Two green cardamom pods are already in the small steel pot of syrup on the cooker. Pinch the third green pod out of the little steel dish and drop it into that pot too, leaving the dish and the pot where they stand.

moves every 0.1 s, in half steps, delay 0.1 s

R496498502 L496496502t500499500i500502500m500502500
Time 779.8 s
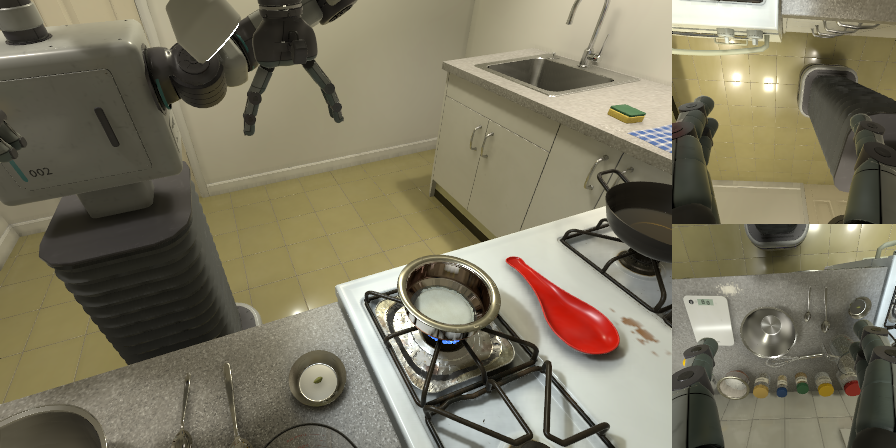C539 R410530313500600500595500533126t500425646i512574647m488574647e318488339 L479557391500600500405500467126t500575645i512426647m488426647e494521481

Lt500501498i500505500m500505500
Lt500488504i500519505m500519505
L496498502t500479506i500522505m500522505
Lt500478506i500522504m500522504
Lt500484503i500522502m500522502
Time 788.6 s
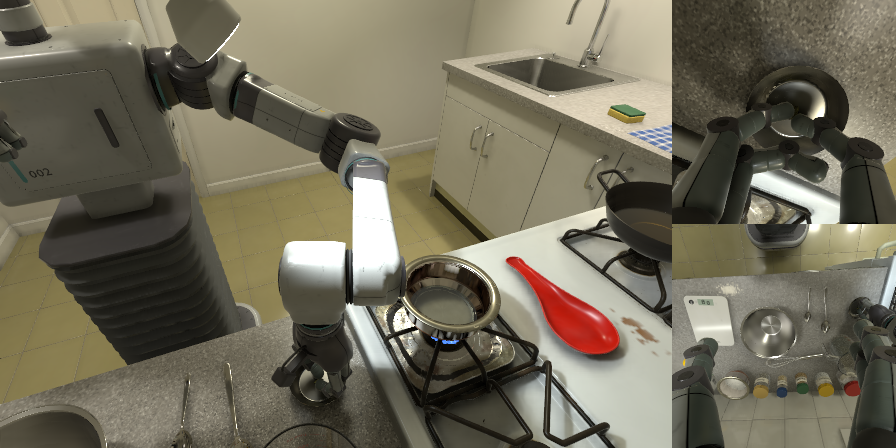C539 R410530313500600500595500533126t500425646i512574647m488574647e318488339 L489632318500600500425500566000t500515638i512501640m488522598e502579411

hold
Li500500501
hold
hold
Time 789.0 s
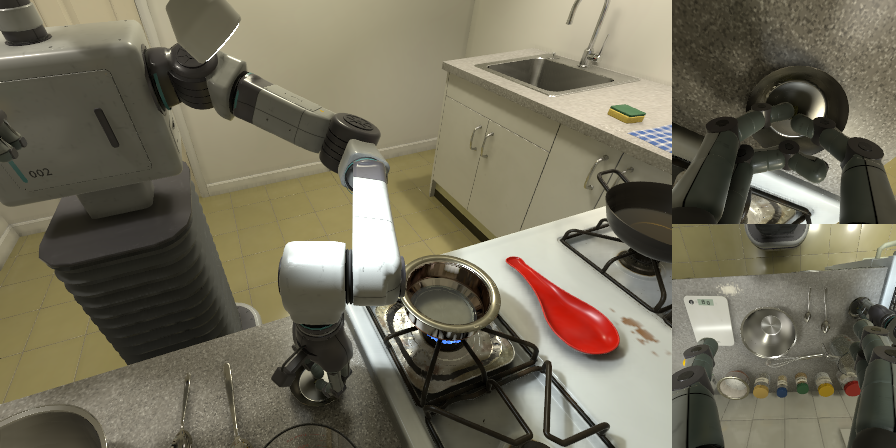C539 R410530313500600500595500533126t500425646i512574647m488574647e318488339 L489632318500600500425500566000t500515638i512501640m488522598e502579411

L498498501
hold
Li500500499
hold
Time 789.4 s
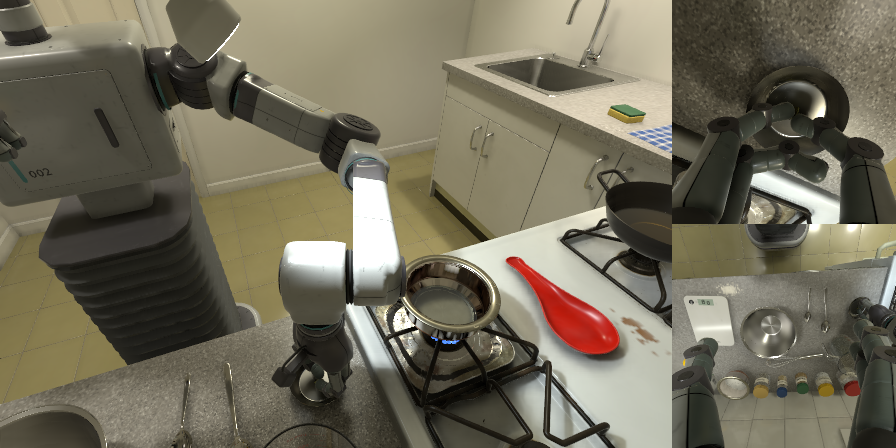C539 R410530313500600500595500533126t500425646i512574647m488574647e318488339 L490632318500600500425500566000t500515638i512501640m488522598e502579411

Li500499500
L496498502
Lt500495499
Li500500501
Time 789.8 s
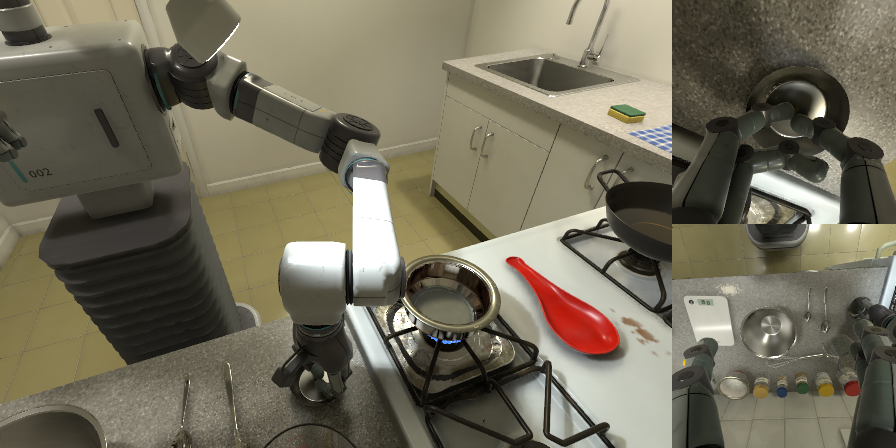C539 R410530313500600500595500533126t500425646i512574647m488574647e318488339 L489632318500600500425500566000t500515638i512501640m488522598e502579411

Lt500496499
L498498501i500501501
hold
hold
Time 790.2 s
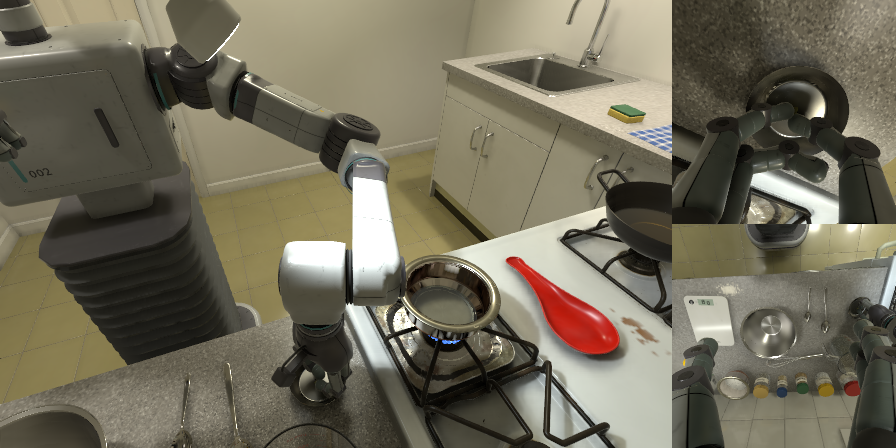C539 R410530313500600500595500533126t500425646i512574647m488574647e318488339 L489632318500600500425500566000t500512638i512501640m488522598e502579411

hold
hold
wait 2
L496494502
L496484502
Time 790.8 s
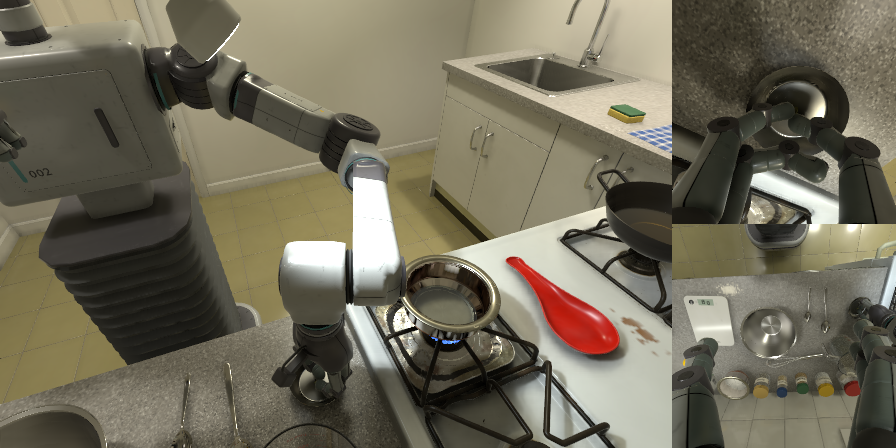C539 R410530313500600500595500533126t500425646i512574647m488574647e318488339 L489632318500600500425500566000t500512638i512501640m488522598e502579411

L498466501
L498448501
L499426503
L502412504501500497500i500502499
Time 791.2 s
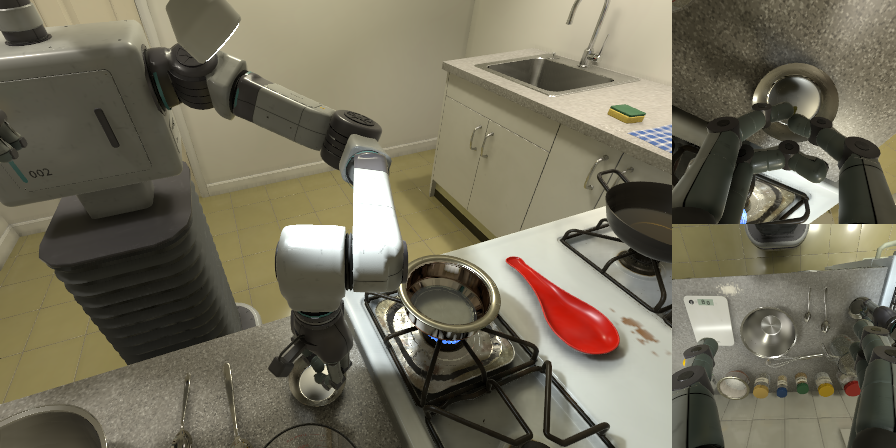C539 R410530313500600500595500533126t500425646i512574647m488574647e318488339 L489625318500600500425500566000t500512638i512500641m488522598e502577411

L513398507
L525396514
L550406524
L570426532e517456525
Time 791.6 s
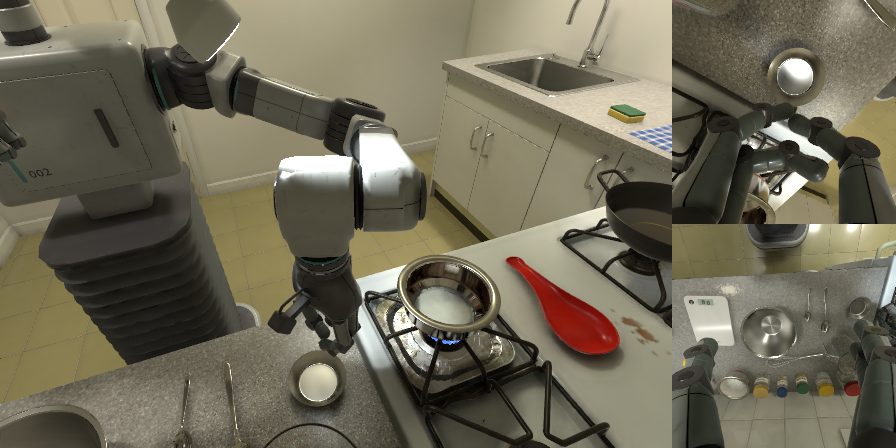C539 R410530313500600500595500533126t500425646i512574647m488574647e318488339 L494604320501600500425501566000t500512638i512501641m488522598e504570410

L584450538e517460529
L593468543
L599484546
L598496545
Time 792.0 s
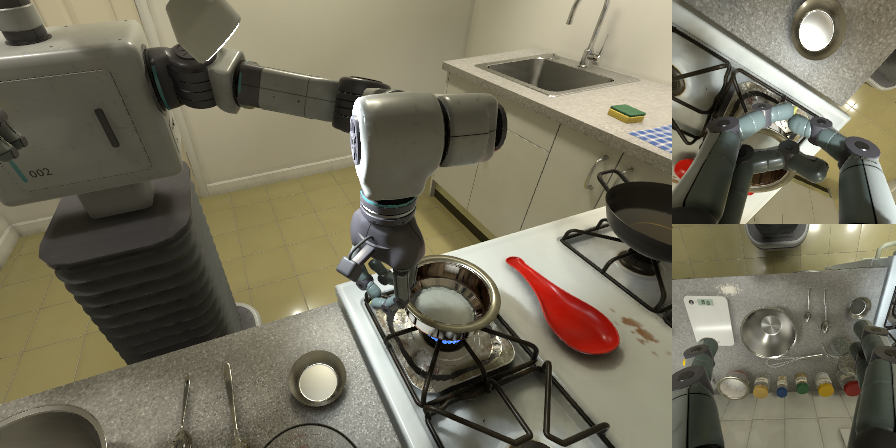C539 R410530313500600500595500533126t500425646i512574647m488574647e318488339 L513595328500600500425500566000t500512638i512501641m488522598e508562417

L598510543
L595522542
L576532536
L556538528
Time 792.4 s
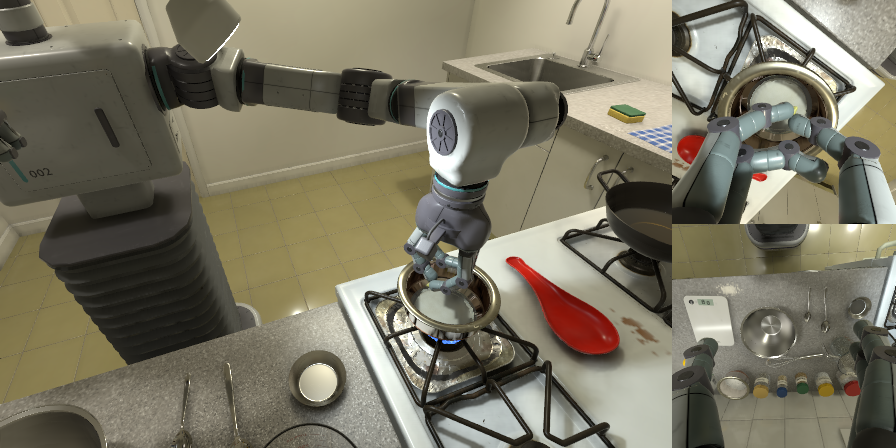C539 R410530313500600500595500533126t500425646i512574647m488574647e318488339 L535598337500600500425500566000t500512638i512501641m488522598e510560425

L530536516
L513530507
L499514503
hold
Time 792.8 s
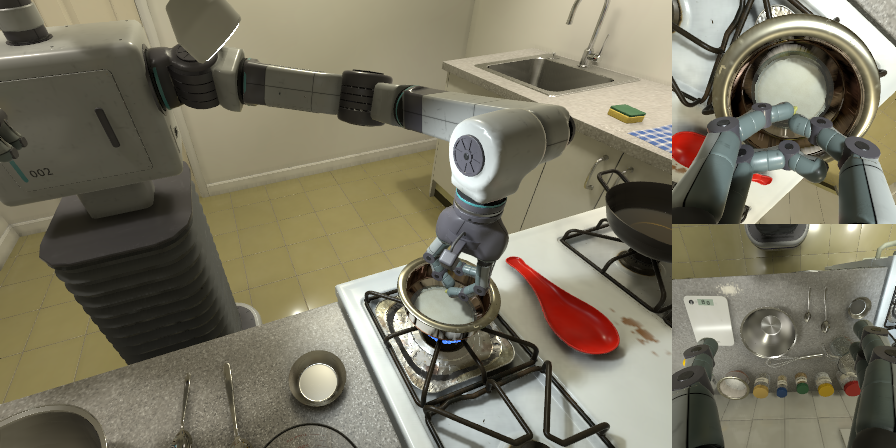C539 R410530313500600500595500533126t500425646i512574647m488574647e318488339 L541606340500600500425500566000t500512638i512501641m488522598e510562427

L496496502
hold
Lt500519507i500492505m500493522
Lt500534509i500500501m500464549
L496494502t500520507i500499499m500458545
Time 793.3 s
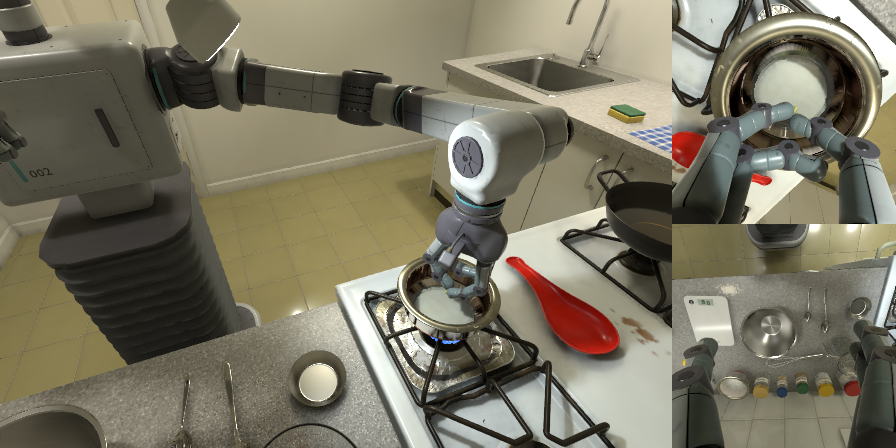C539 R410530313500600500595500533126t500425646i512574647m488574647e318488339 L541606340501600500425500566000t500515640i512500642m488521602e510562428

L496492502t500500501i500497496m500472524
L496490502t500525499i500473504m500474507
L498490501t500522499
L498488501t500518498
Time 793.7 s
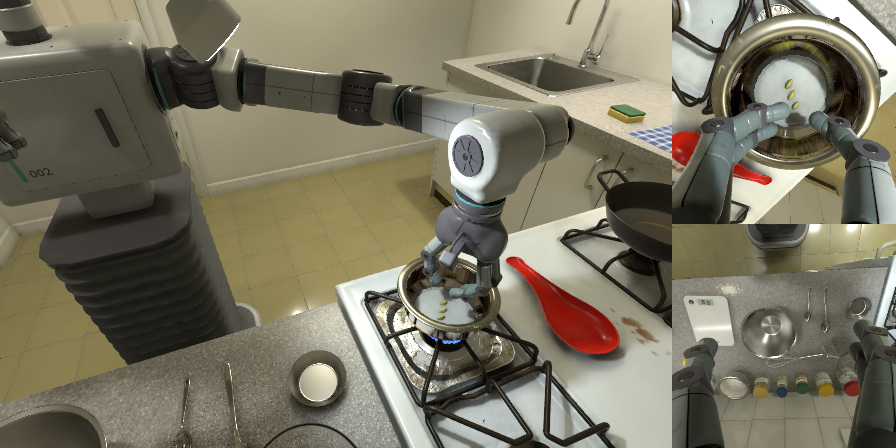C539 R410530313500600500595500533126t500425646i512574647m488574647e318488339 L541606340501600500425500566031t500537647i512493642m488484645e510561428

L496482502t500502498
L495470503t500493499m500498500
L492454506t500488500
L486442512t500486500
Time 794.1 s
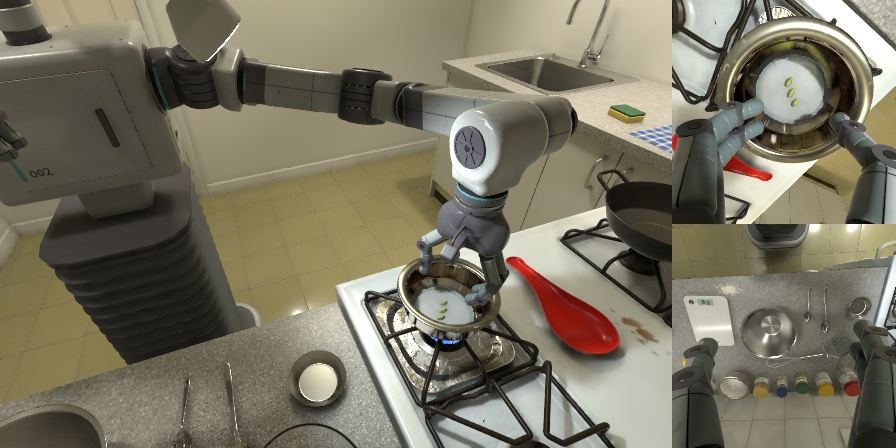C539 R410530313500600500595500533126t500425646i512574647m488574647e318488339 L541602340501600500425500566064t500553646i512472646m488472647e510561427

L472428521t500487500
L460422531t500488500
L445426543t500488500
L437438552501500502500t500489498i500509498m500509498
